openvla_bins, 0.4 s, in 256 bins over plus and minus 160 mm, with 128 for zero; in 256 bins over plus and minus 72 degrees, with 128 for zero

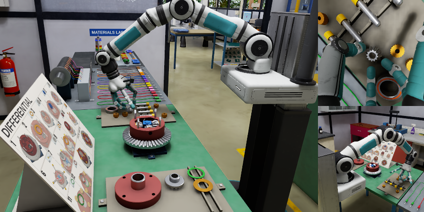R -152 -11 1268, 39 85 36, -92 38 9, 42, tips 0 -29 147, 113 -37 129, 17 23 147, -17 23 147, -112 -37 129. Base. Camera 513, 2 -93 -37

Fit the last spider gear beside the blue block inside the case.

127 133 129 128 128 128 67 128 128 128 128 128 128 128 128 128 128 128 128 128 128 128 128 128 128
